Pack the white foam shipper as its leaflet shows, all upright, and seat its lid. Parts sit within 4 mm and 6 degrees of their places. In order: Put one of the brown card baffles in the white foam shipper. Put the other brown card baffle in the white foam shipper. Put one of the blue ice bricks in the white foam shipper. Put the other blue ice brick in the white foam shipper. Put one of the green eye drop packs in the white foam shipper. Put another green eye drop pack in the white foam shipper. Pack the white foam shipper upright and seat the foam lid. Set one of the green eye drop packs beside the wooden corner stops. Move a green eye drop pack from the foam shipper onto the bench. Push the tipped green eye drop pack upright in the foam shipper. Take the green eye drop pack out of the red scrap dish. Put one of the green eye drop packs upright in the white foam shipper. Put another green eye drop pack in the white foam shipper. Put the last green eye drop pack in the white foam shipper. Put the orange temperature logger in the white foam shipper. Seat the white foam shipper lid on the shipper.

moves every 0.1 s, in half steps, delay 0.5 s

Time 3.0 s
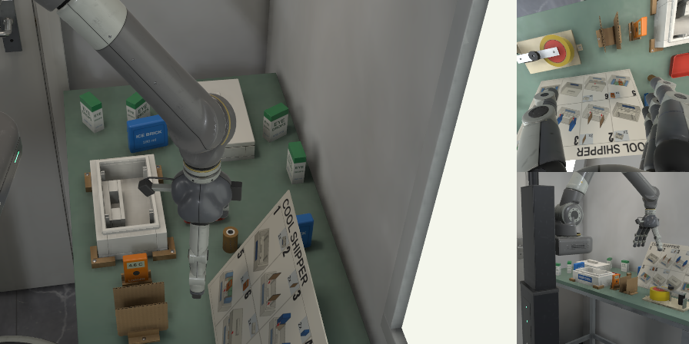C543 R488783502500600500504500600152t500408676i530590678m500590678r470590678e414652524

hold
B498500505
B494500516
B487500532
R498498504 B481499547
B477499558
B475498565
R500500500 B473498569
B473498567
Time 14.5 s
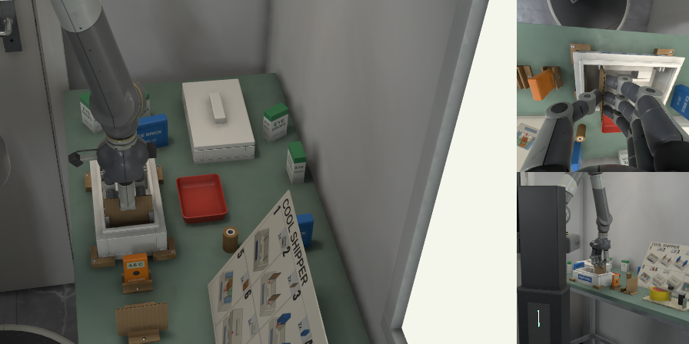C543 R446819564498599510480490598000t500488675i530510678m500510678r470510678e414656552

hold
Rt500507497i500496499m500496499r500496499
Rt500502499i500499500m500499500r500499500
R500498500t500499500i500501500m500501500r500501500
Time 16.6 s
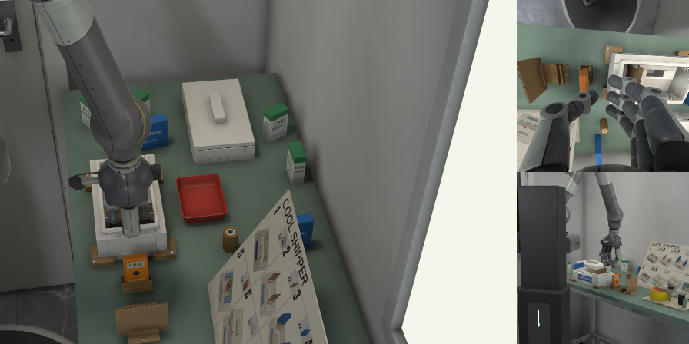C543 R451812539498599510479490597013t500481676i530517678m500517678r470517678e410654541

R513518429
R508522457
R504520481
R502512496
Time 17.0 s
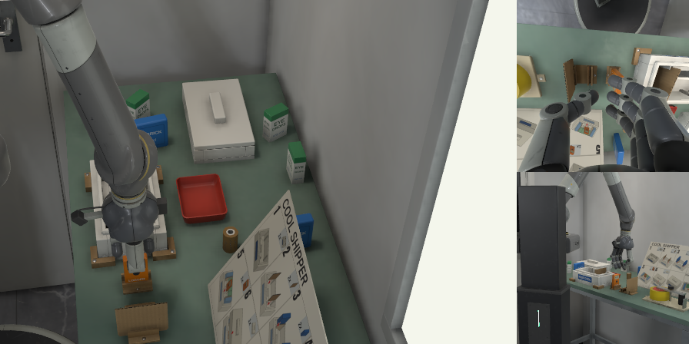C543 R455812518498599510479490597013t500481676i530517678m500517678r470517678e414657531

hold
R500500500
hold
hold
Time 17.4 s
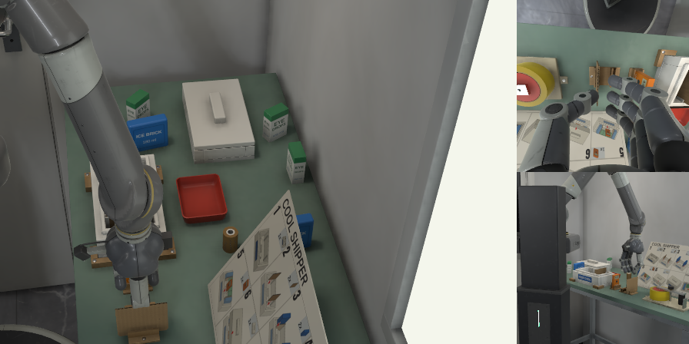C543 R459816502498599510479490597013t500481676i530517678m500517678r470517678e418661523

R503508501
R503520501
R503534501
R503540501
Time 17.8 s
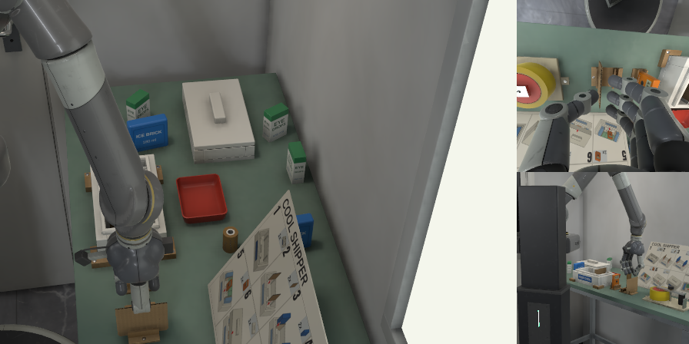C543 R459817502498600510479490597013t500481676i530517678m500517678r470517678e419662522

R500536500500502500500
R500524500
R500512500
hold
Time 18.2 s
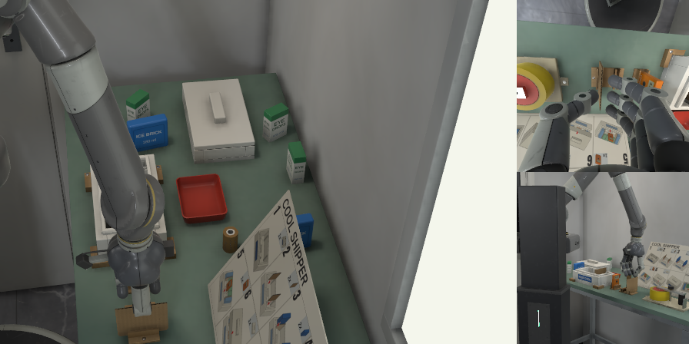C543 R459820502498600510480490597013t500481676i530517678m500517678r470517678e421664521

hold
hold
Rt500505500i500495500m500495500r500495500
hold
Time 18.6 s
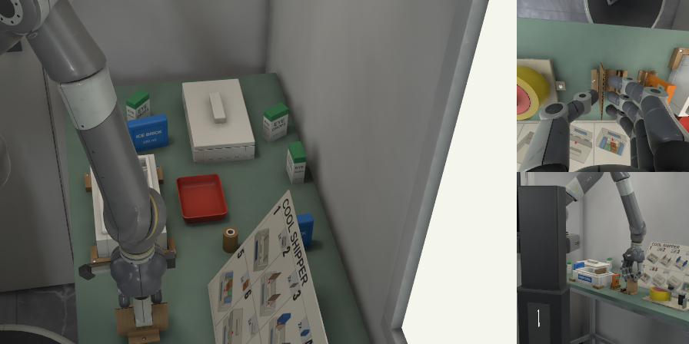C543 R460827502498599510481490598013t500481676i530517678m500517678r470517678e425669518

Rt500505500i500495500m500495500r500495500
Rt500505500i500495500m500495500r500495500
Rt500505500i500495500m500495500r500495500
Rt500505500i500495500m500495500r500495500
R500492500t500502499i500499499m500499499r500499499
R500482500t500506497i500498498m500498498r500498498
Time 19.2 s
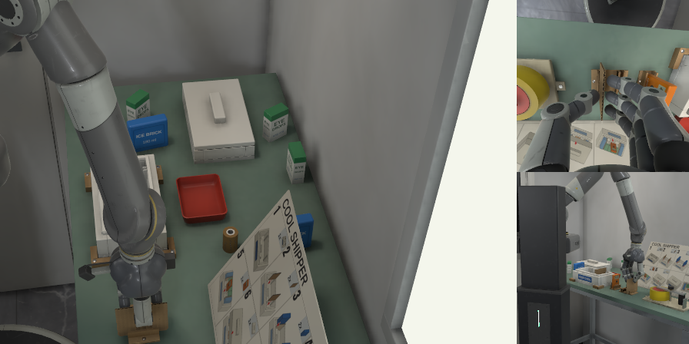C543 R460827502498600510480490598007t500483676i530514678m500514678r470514678e426669518

R500460500t500509495i500496497m500496497r500496497
R499432503
R498412511t500509496i500495498m500495498r500495498
R494404523
